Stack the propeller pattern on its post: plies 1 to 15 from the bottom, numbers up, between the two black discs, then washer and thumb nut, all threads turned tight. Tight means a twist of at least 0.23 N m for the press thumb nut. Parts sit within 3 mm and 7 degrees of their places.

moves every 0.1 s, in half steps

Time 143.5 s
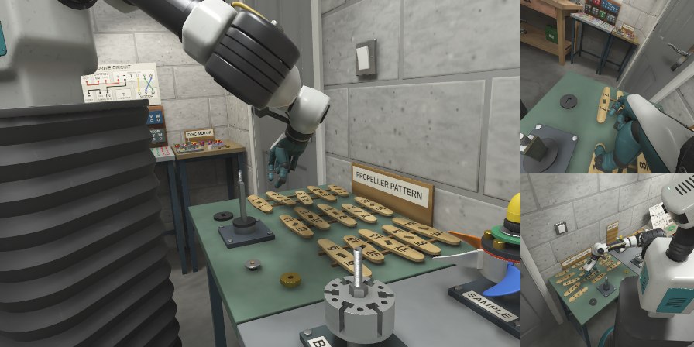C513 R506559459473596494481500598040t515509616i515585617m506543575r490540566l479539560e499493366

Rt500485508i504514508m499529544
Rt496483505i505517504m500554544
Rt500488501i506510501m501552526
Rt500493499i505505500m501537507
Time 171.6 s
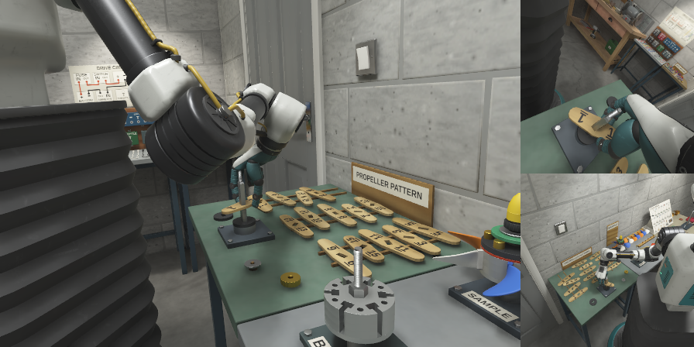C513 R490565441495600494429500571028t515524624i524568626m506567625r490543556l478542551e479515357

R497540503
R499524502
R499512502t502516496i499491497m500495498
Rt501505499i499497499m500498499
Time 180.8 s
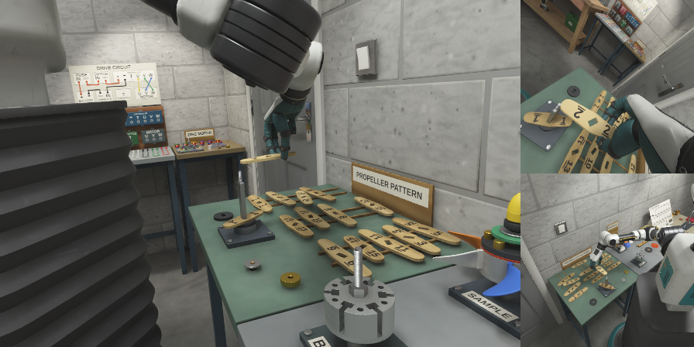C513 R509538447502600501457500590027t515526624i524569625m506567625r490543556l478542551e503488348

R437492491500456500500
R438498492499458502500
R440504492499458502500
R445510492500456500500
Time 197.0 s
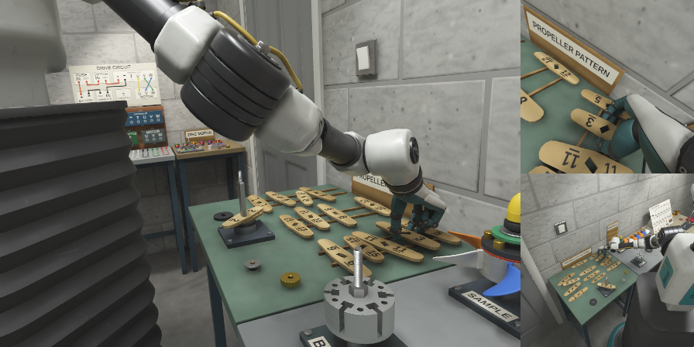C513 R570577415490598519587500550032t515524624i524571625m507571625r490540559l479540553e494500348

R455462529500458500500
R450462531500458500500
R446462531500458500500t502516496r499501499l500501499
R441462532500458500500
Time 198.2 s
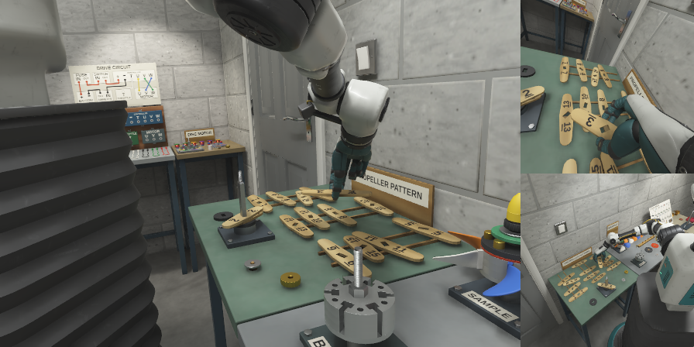C513 R538557430480598505520499598032t515524624i524571625m506571625r490542556l478542551e506477342

R437464521499458502500
R438464519499458502500
R438464518500458500500
R439466516500458500500
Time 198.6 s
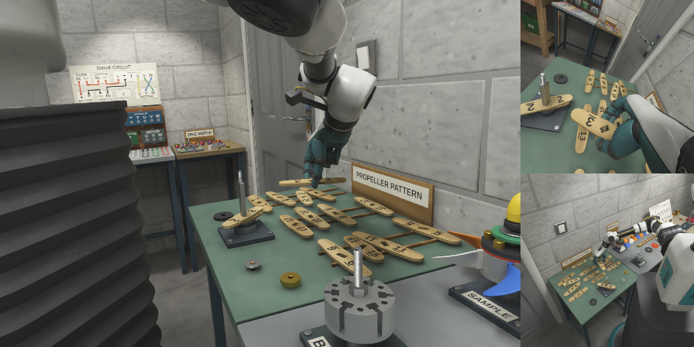C513 R526551434479598499491499600032t515524624i524571625m506571625r490542556l478542551e508474343

R439466516500458500500
R439468516502458501500
R438470513502458501500
R439472511500458500500
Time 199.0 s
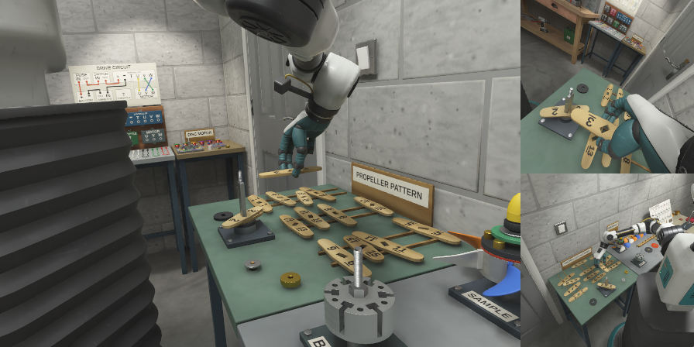C513 R516546436480598495467498594032t515524624i524571625m506571625r490542556l478542551e508478345

R440474509500456500500
R442476508499458502500
R442476508499458502500
R443480507500458500500
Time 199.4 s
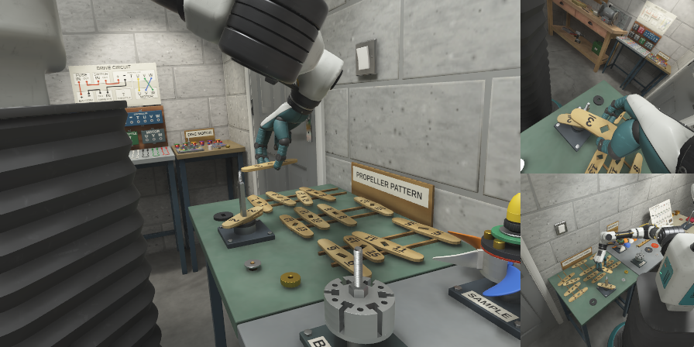C513 R505541437482598489442498581032t515524624i524571625m506571625r490542556l478542551e505487350

R443484507500458500500
R444490505500458500500
R444496505500458500500
R449502503500460500500
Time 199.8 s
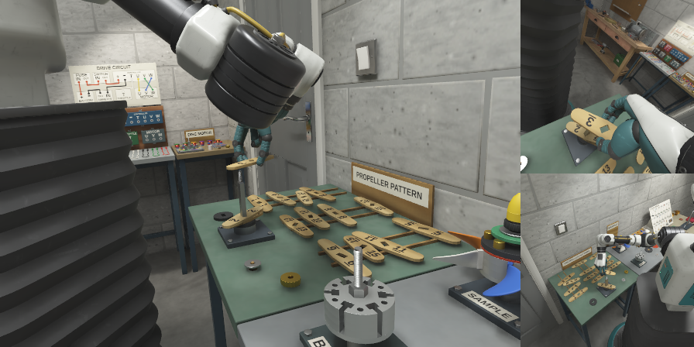C513 R493539438487598485419498559032t515524624i524571625m506571625r490542556l478542551e498500358

R458508502499468502500
R470508500498478499500
R485506500498490499500
hold
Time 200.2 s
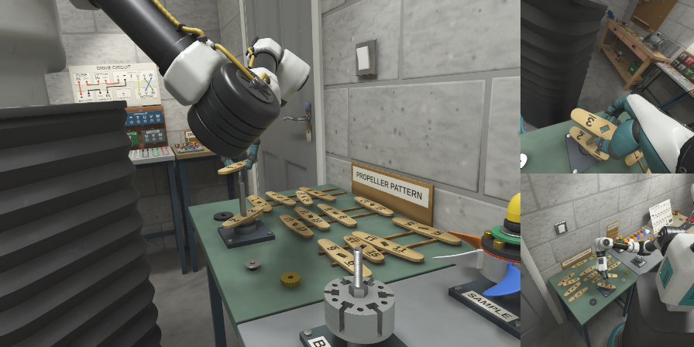C513 R487541438490598482411498545032t515524624i524571625m506571625r490542556l478542551e491509365

hold
hold
R497498501500500500500
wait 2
R497502501t500516496i499492498m500491497r500501499
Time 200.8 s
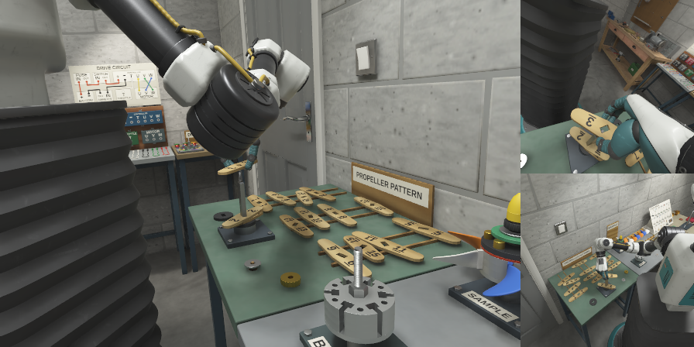C513 R487541438489598482410498545032t515524624i524571625m506571625r490542556l478542551e491509365

R498508499503500499500
R498512499
R498514499
R497524501
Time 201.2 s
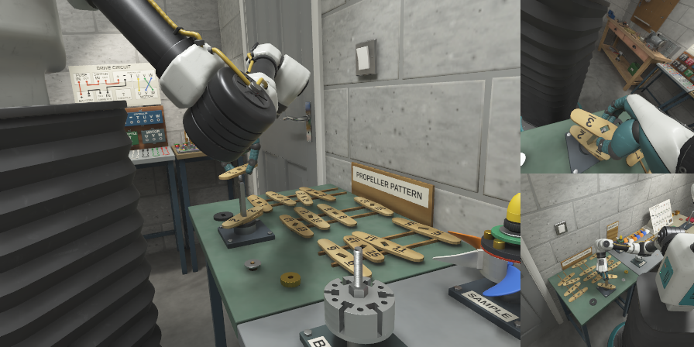C513 R487543438490598483410498544032t515524624i524571625m506571625r490543556l478542551e490509364

R499532502
R497532503
R499522502
R497518501500498500500
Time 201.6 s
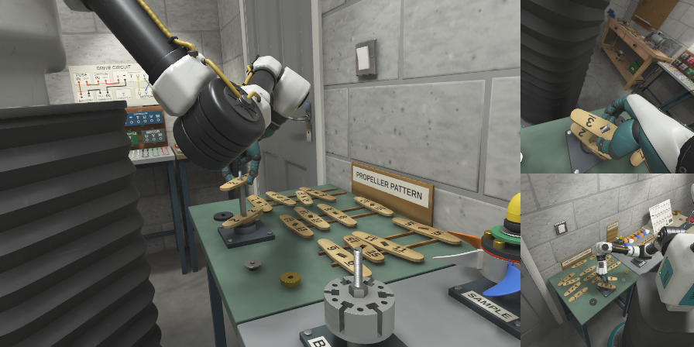C513 R487550438490598483410498544032t515524624i524571625m506571625r490543556l478542551e486513365

R500520500
R497530501
R497542501498500499500
R497554503
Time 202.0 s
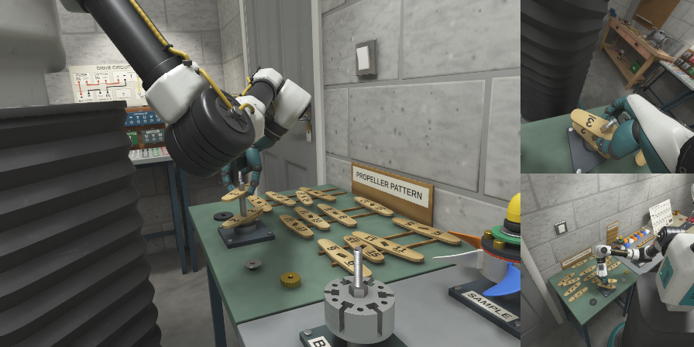C513 R487557438489598482410498544032t515524624i524571625m506571625r490543556l478542551e483515367

R498562504498500499500
R499558502498500499500
R497550501497500501500
R497532501498500499500
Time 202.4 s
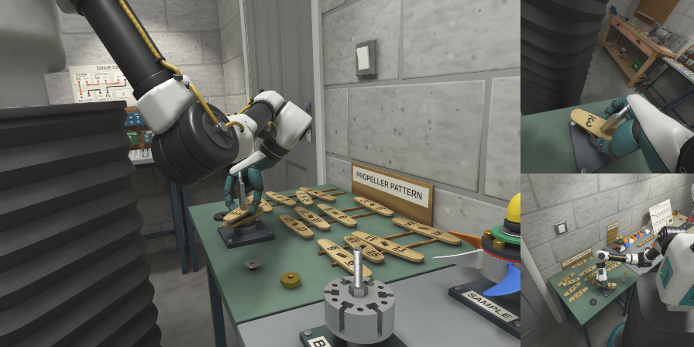C513 R487568438489597481410498544032t515524624i524571625m506571625r490543556l478542551e477519371

R497516501t501513497i499495499m500494498
Rt500504500i500498500m500498500
Rt500499500i500501500m500501500
Rt500497500i500503500m500503500
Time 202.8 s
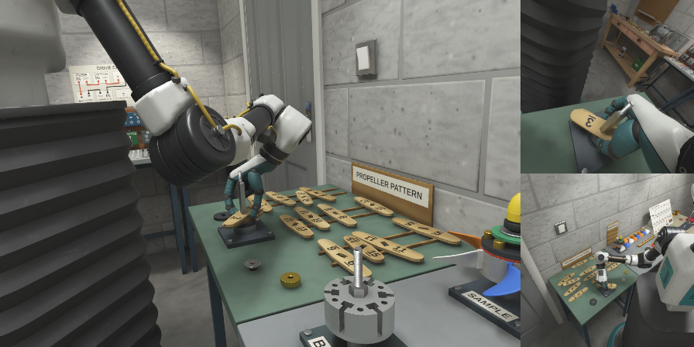C513 R487569438490598481410499544034t515522625i524572625m506572625r490543556l478542551e475520372

Rt500496500i500505500m500505500
Rt500494500i500506500m500506500r500498504l500499502
Rt500496500i500503500m500503500r500499504l500498505
Rr500498507l500499504
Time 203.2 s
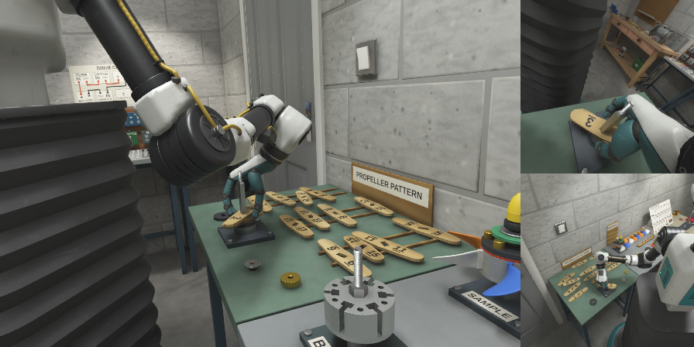C513 R487569438489598481410499544046t515517624i524577625m506578625r490541559l478540553e475520372

hold
Rr500500504l500500502
R498496499r500500502
Rr500500502
Rr500500502l501500502
Rr500500502
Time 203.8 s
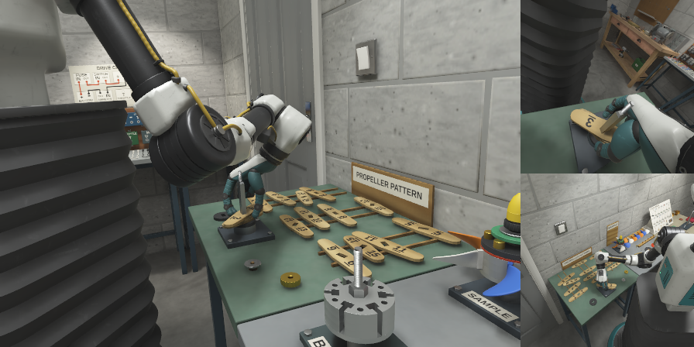C513 R487569438489598481410499544046t515516624i524577625m506577625r490541566l479540558e475520372

hold
Rl500499501
R499490502500502500500t500503500i500499500m500499500
R499476502500506500500t501509499i500496500m500497500r500500498l500500499
R501464507503516499500t500504500i500499500m500499500r500500499l501500500
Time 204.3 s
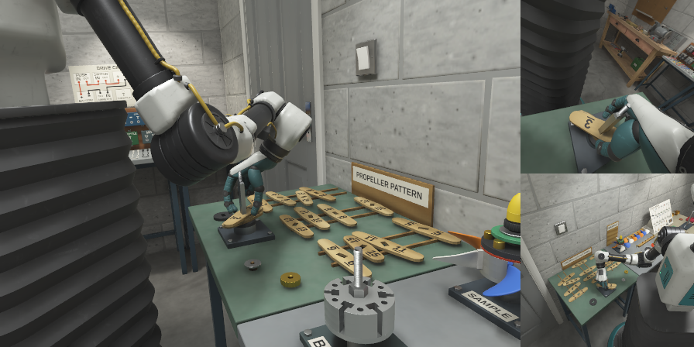C513 R487568438489597480411499545042t515519624i524576625m506576625r490540566l478539559e476520371

R504462512503526499500t500498500r499500500l500500501
R505468519503536499500r500500501l500500501
R506476522503540499500
R508482523501542498500
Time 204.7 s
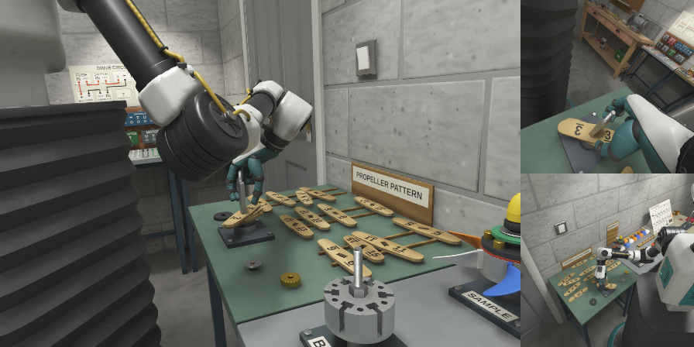C513 R489561442486598485425499566043t515518624i524576625m506576625r490540566l478539559e481516365

R508486523501542498500
R508490523501542498500
R507494520503542497500
R507496520503540497500
